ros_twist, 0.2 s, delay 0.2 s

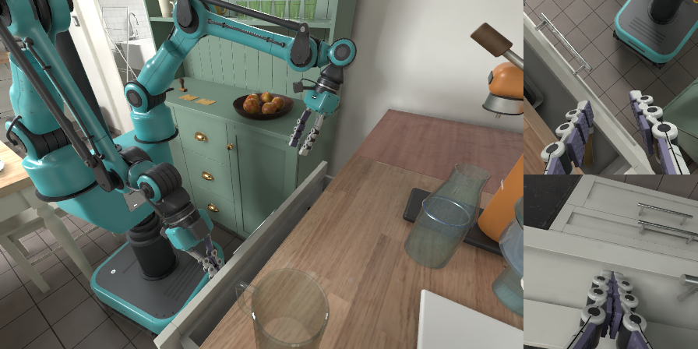R 580 -220 809, 52 -10 -85, 19 98 0, 0. L 640 153 981, -27 -32 -91, -76 66 0, 45. Camera 811 -479 1328, -35 74 -58, 91 42 -1

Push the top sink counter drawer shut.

right_twist: {linear: {x: 0.134, y: -0.027, z: -0.003}, angular: {x: -0.04, y: -0.27, z: 0.00}}
right_gripper: {position: 0.001}
left_twist: {linear: {x: 0.000, y: 0.000, z: 0.000}, angular: {x: 0.00, y: 0.00, z: 0.00}}
left_gripper: {position: 0.045}
